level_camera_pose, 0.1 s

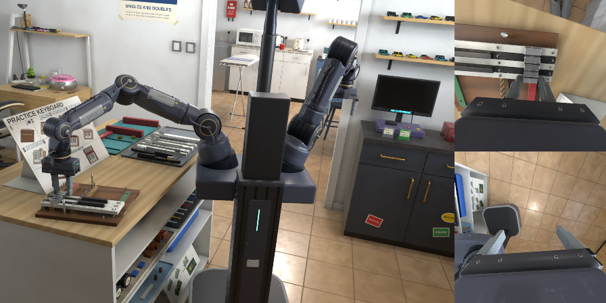R 563 435 1765, 0 100 0, 100 0 6, 110. L -515 640 1194, 0 100 0, -100 0 10, 35. Base. Camera 1544, 3 35 93, 100 -8 0
R641609691500600500600500506110 L371660548500600500400500510035 B500500500

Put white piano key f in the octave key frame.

L371657549
